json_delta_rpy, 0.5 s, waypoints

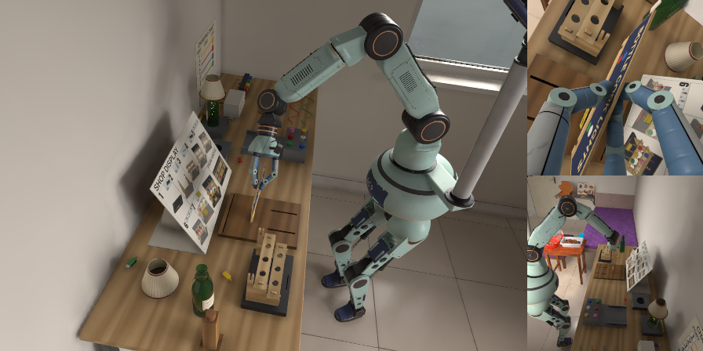R 568 100 228, 24 59 -77, 93 -38 0, 0, tips 0 -9 146, 4 4 146, -6 4 145. Base. Camera 793 870 971, -22 -72 -66, -97 22 9

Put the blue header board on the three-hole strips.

{"arm": {"position": {"x": 35.7, "y": 172.1, "z": 1.2}, "rotation": {"roll": 0.0, "pitch": -0.3, "yaw": -0.4}, "grip": 0.13, "thumb": {"thumb_x": 0.0, "thumb_y": 20.7, "thumb_z": -12.8}, "index": {"index_x": -22.2, "index_y": -14.5, "index_z": -19.3}, "middle": {"middle_x": 23.3, "middle_y": -14.0, "middle_z": -19.2}}, "base": {"forward": -0.1, "left": 0.2, "turn_left": 0.0}}
